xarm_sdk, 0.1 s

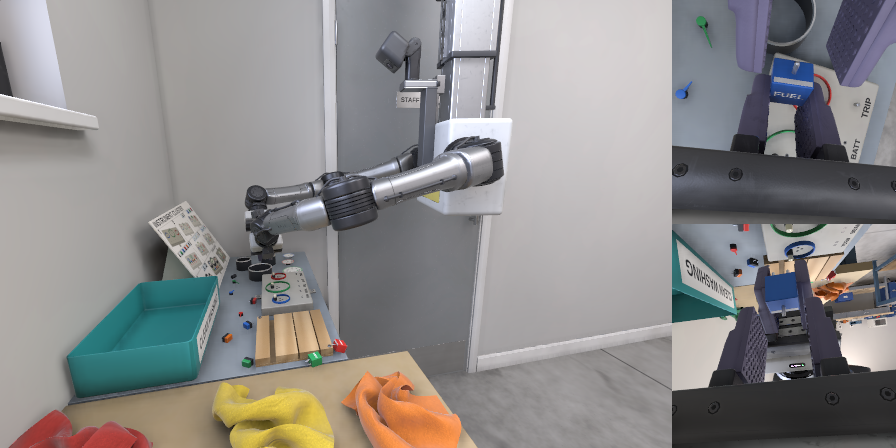R 650 18 1018, -24 67 -71, -94 -34 0, 33. L 637 51 975, 23 -67 -71, -94 -34 1, 23. Base. Camera 412 1014 1292, -1 -98 -22, -100 1 -1
right.set_servo_cartesian([650.0, 18.0, 1017.8, -180.0, 45.1, -70.1])
right.set_gripper_position(297)
left.set_servo_cartesian([637.4, 51.1, 974.9, 179.5, -44.9, -70.0])
left.set_gripper_position(205)
base.move(0.0, 0.0, 0.0)

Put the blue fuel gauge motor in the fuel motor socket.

right.set_servo_cartesian([651.1, 17.0, 1043.8, -179.9, 45.0, -70.1])
left.set_servo_cartesian([638.4, 51.2, 1000.9, 179.5, -44.8, -70.1])
left.set_gripper_position(0)
base.move(0.0, 0.1, 0.0)
